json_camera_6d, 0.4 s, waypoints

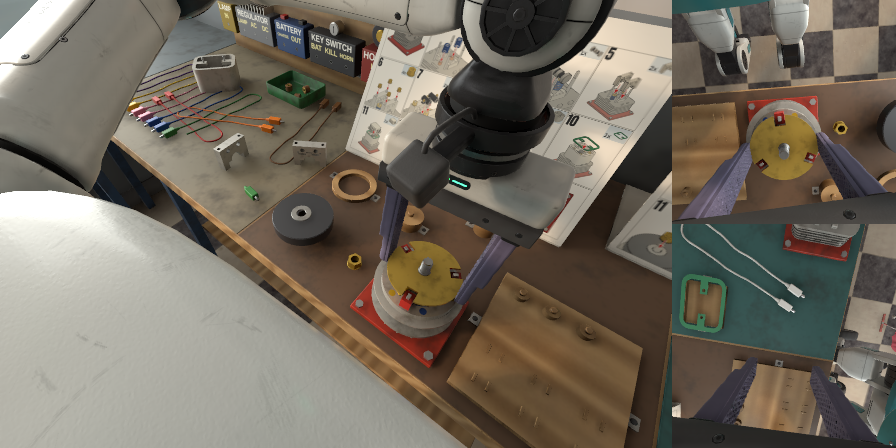R 354 150 215, 0 64 77, -62 60 -50, 70. L 102 51 351, 0 64 77, -81 -45 38, 84. Base. Camera 1253, 0 -64 -77
{"right": {"position": [0.354, 0.150, 0.215], "rotation": [0.785, 0.478, -0.393, -0.619, 0.605, -0.501], "gripper": 0.070}, "left": {"position": [0.102, 0.051, 0.351], "rotation": [-0.587, 0.626, -0.513, -0.810, -0.451, 0.375], "gripper": 0.084}, "base": [0.000, 0.000, 0.000]}

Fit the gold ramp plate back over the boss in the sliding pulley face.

{"right": {"position": [0.353, 0.150, 0.215], "rotation": [0.786, 0.477, -0.394, -0.618, 0.605, -0.502], "gripper": 0.070}, "left": {"position": [0.103, 0.056, 0.357], "rotation": [-0.587, 0.627, -0.512, -0.810, -0.451, 0.375], "gripper": 0.073}, "base": [0.000, 0.000, 0.000]}
